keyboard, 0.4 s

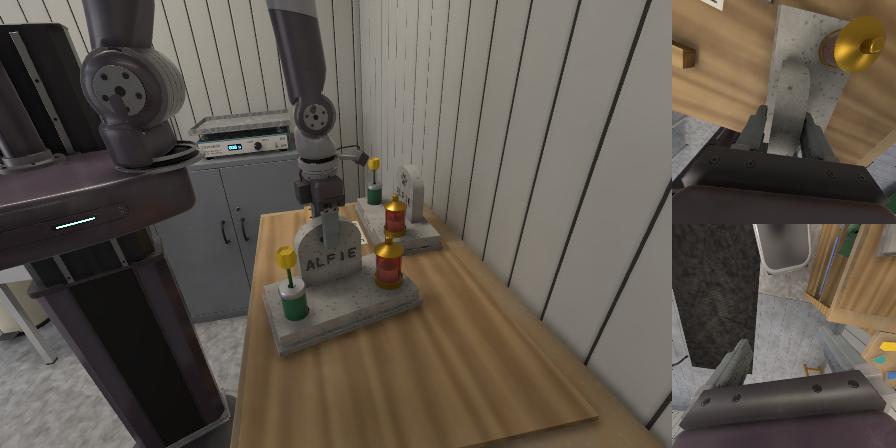R -371 112 122, 0 100 0, 87 0 50, 94. L -41 305 520, 0 100 0, 38 0 -93, 46. Base. Camera 460, -3 48 88, 100 7 0

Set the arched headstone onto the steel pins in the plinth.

L> d1 r14 w1
